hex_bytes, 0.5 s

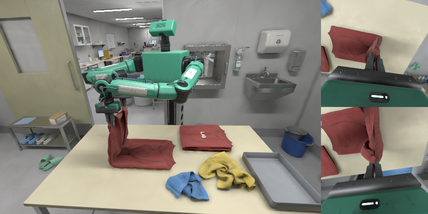R -248 392 856, 0 100 -1, -100 0 7, 5. L -271 389 655, -1 100 0, -100 -1 7, 7. Base. Camera 679, -2 42 91, 100 4 0

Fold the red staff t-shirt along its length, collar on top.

8015789568117E8804F9F80058B94F8217F681BED9800800800
